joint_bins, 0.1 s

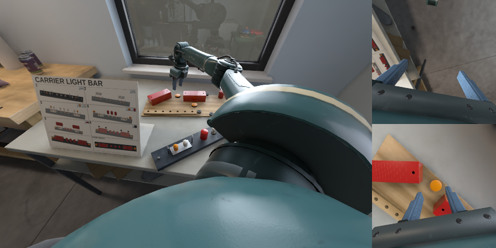R joints 77 57 -67 42 -100 82 -18, 555 -578 89, 19 1 -98, 3 -100 -1, 49. L joints 124 42 -108 88 114 -97 44, 482 232 285, 0 0 -100, 0 100 0, 110. Torso joints 344. Base. Head -52 46. Camera 80 -63 473, 43 -55 -72, -78 -62 0

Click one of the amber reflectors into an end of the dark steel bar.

124 127 129 126 129 124 129 114 128 128 128 128 128 128 128 255 128 128 128 128 128 128
